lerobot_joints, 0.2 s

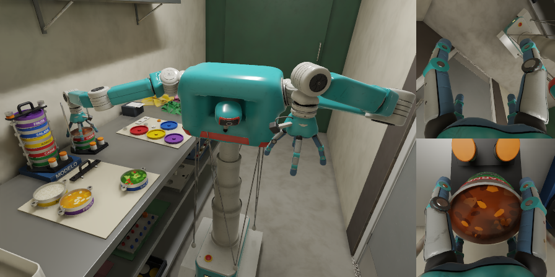R joints 55 62 131 59 -82 -81 -67, 110 -818 86, 0 -1 -100, 69 -73 0, 126, tips 0 -73 123, 72 0 124, 0 72 124, -72 0 123. L joints 79 69 -48 111 -76 108 -28, 408 278 340, 0 0 -100, 0 -100 0, 126, tips 0 73 123, 73 0 123, 0 -73 123, -73 0 123. Torso joints 480. Base. Camera 1011 236 696, -83 -29 -47, -33 95 0
{"right_j1.pos": 55.1, "right_j2.pos": 61.9, "right_j3.pos": 131.0, "right_j4.pos": 59.0, "right_j5.pos": -82.2, "right_j6.pos": -81.3, "right_j7.pos": -66.9, "right_grip.pos": 100, "right_thumb_x.pos": 0.0, "right_thumb_y.pos": -73.3, "right_thumb_z.pos": 123.3, "right_index_x.pos": 72.4, "right_index_y.pos": 0.0, "right_index_z.pos": 123.6, "right_middle_x.pos": 0.0, "right_middle_y.pos": 72.2, "right_middle_z.pos": 123.7, "right_ring_x.pos": -72.4, "right_ring_y.pos": 0.0, "right_ring_z.pos": 123.3, "left_j1.pos": 79.2, "left_j2.pos": 68.9, "left_j3.pos": -48.5, "left_j4.pos": 110.5, "left_j5.pos": -75.7, "left_j6.pos": 107.9, "left_j7.pos": -28.1, "left_grip.pos": 100, "left_thumb_x.pos": 0.0, "left_thumb_y.pos": 72.7, "left_thumb_z.pos": 123.1, "left_index_x.pos": 72.8, "left_index_y.pos": 0.0, "left_index_z.pos": 123.1, "left_middle_x.pos": 0.0, "left_middle_y.pos": -72.8, "left_middle_z.pos": 123.1, "left_ring_x.pos": -72.8, "left_ring_y.pos": 0.0, "left_ring_z.pos": 123.1, "t1.pos": 480.3, "forward.pos": 0.0, "left.pos": 0.0, "turn_left.pos": 0.0}

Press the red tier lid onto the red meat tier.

{"right_j1.pos": 55.8, "right_j2.pos": 62.0, "right_j3.pos": 130.3, "right_j4.pos": 59.4, "right_j5.pos": -82.4, "right_j6.pos": -81.7, "right_j7.pos": -67.0, "right_grip.pos": 100, "right_thumb_x.pos": 0.0, "right_thumb_y.pos": -72.7, "right_thumb_z.pos": 123.3, "right_index_x.pos": 71.4, "right_index_y.pos": 0.0, "right_index_z.pos": 123.6, "right_middle_x.pos": 0.0, "right_middle_y.pos": 72.2, "right_middle_z.pos": 122.7, "right_ring_x.pos": -71.3, "right_ring_y.pos": 0.0, "right_ring_z.pos": 123.5, "left_j1.pos": 79.2, "left_j2.pos": 68.9, "left_j3.pos": -48.5, "left_j4.pos": 110.5, "left_j5.pos": -75.7, "left_j6.pos": 107.9, "left_j7.pos": -28.1, "left_grip.pos": 100, "left_thumb_x.pos": 0.0, "left_thumb_y.pos": 72.7, "left_thumb_z.pos": 123.1, "left_index_x.pos": 72.8, "left_index_y.pos": 0.0, "left_index_z.pos": 123.1, "left_middle_x.pos": 0.0, "left_middle_y.pos": -72.8, "left_middle_z.pos": 123.1, "left_ring_x.pos": -72.8, "left_ring_y.pos": 0.0, "left_ring_z.pos": 123.1, "t1.pos": 480.3, "forward.pos": 0.1, "left.pos": 0.0, "turn_left.pos": 0.0}
